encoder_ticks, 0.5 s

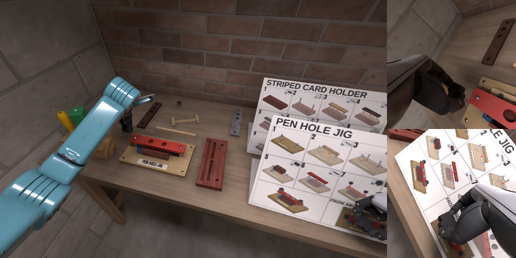R joints -52 44 49 135 64 -59 -4, 268 -427 973, 0 0 -100, 98 17 0, 15, tips 16 25 124, 16 67 125, 7 45 64. L joints 51 18 -35 85 2 -105 68, 582 248 997, 0 0 -100, -68 -73 0, 15, tips 15 -25 124, 16 -67 125, 6 -45 63. Torso joints 381. Base. Head 0 45. Camera 126 0 1441, 71 0 -70, 0 -100 0
1455,2548,2603,3588,2781,1375,2002,15,16,25,124,16,67,125,7,45,64,2624,2247,1650,3017,2070,854,2827,15,15,-25,124,16,-67,125,6,-45,63,381,0,0,2048,2049,2557

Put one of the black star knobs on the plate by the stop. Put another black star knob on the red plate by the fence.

1455,2548,2603,3588,2781,1375,2002,0,17,40,120,18,52,121,7,45,63,2639,2176,1637,2893,2001,857,2935,0,16,-41,120,18,-51,120,6,-45,63,381,0,0,2048,2049,2557
